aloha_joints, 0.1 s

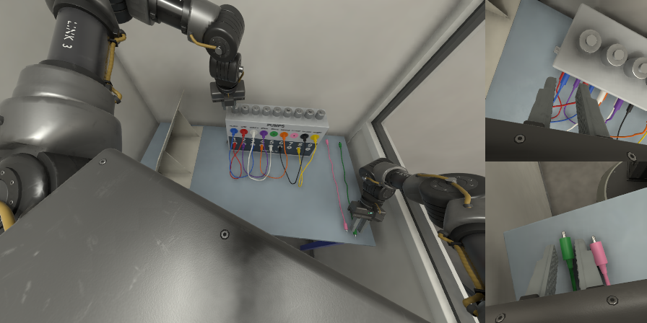R joints 72 12 -138 47 -72 33 109, 442 -341 874, -55 -17 -82, -30 95 0, 22. L joints 116 36 -123 114 -73 -8 20, 545 323 1182, 30 20 -93, 58 -82 0, 25. Torso joints 928. Base. Head 28 58. Camera 111 32 1609, 46 25 -85, 47 -88 0
[2.020, 0.623, -2.149, 1.998, -1.271, -0.141, 0.353, 0.22, 1.249, 0.214, -2.405, 0.824, -1.260, 0.570, 1.901, 0.20, 0.928, 0.000, 0.000, 0.000, 0.489, 1.018]

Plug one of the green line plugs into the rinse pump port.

[2.020, 0.623, -2.149, 1.998, -1.272, -0.141, 0.354, 0.22, 1.230, 0.200, -2.418, 0.789, -1.250, 0.581, 1.891, 0.20, 0.928, 0.000, 0.000, 0.000, 0.489, 1.015]
